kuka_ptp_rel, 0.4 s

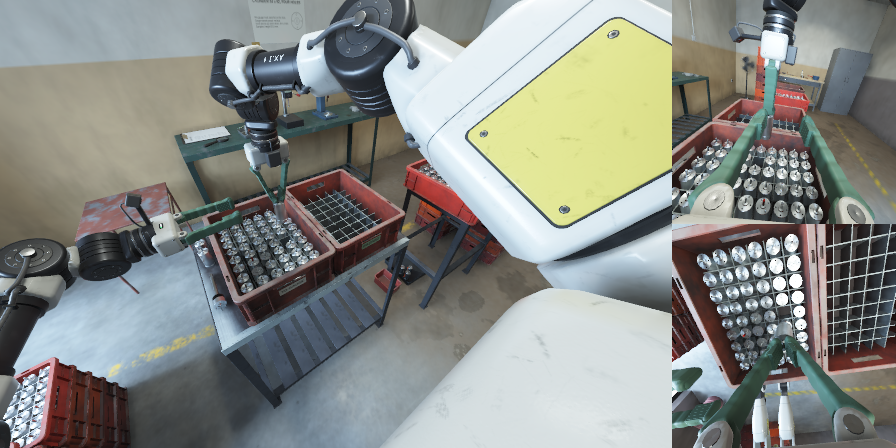R joints 142 2 -138 47 -70 48 134, 739 -211 270, -1 0 -100, 0 -100 0, 4. L joints 86 5 -27 50 -71 21 19, 701 -78 301, 1 -100 0, -100 -1 1, 52. Torso joints 426. Camera 197 -47 650, 61 -42 -67, -57 -82 0

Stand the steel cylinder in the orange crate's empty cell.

R: PTP_REL {A1 -6.15, A2 -0.94, A3 -0.73, A4 -4.63, A5 2.88, A6 -1.88, A7 -0.27}
R: GRIP(0.0)
L: PTP_REL {A1 -0.03, A2 0.49, A3 0.11, A4 0.30, A5 -0.28, A6 0.27, A7 0.13}
